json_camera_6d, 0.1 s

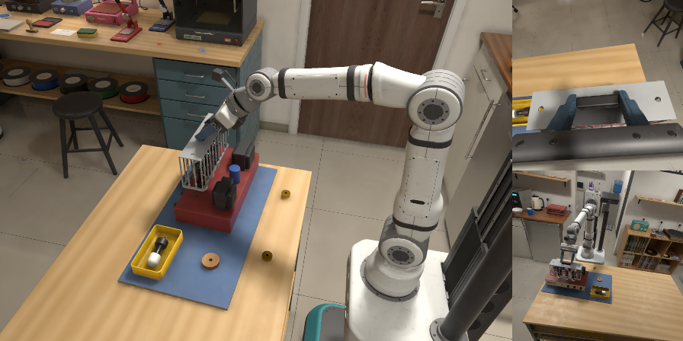R -136 -110 1057, -70 41 59, 27 -62 74, 60. Base. Camera 1698, 2 -76 -65
{"arm": {"position": [-0.136, -0.110, 1.057], "rotation": [-0.668, -0.672, -0.319, 0.265, -0.615, 0.743], "gripper": 0.060}, "base": [0.000, 0.000, 0.000]}

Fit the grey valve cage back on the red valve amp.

{"arm": {"position": [-0.135, -0.094, 1.070], "rotation": [-0.666, -0.673, -0.320, 0.265, -0.615, 0.742], "gripper": 0.046}, "base": [0.000, 0.000, 0.000]}
